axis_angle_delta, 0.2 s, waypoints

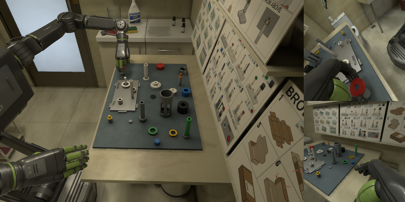R 439 -217 182, -8 64 -76, 94 30 16, 96, tips 15 -12 123, 21 106 124, 4 106 125, -13 107 122, -28 104 102. L 441 430 65, 0 1 -100, -13 99 1, 35, tips 15 -20 124, 23 -70 125, 7 -70 125, -9 -40 61, -20 -39 55. Base. Camera 729 -504 674, -9 74 -67, 99 12 0

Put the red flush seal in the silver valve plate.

right position: 0.0 0.0 0.0
left position: 1.2 -2.7 2.6; rotation: -0.03 0.00 1.00 14.2; gripper: 2.1; thumb: 0.1 -1.1 -0.2; index: -0.1 0.6 -0.1; middle: 0.0 0.5 -0.1; ring: -0.1 0.0 -0.3; little: 0.0 0.0 -0.1
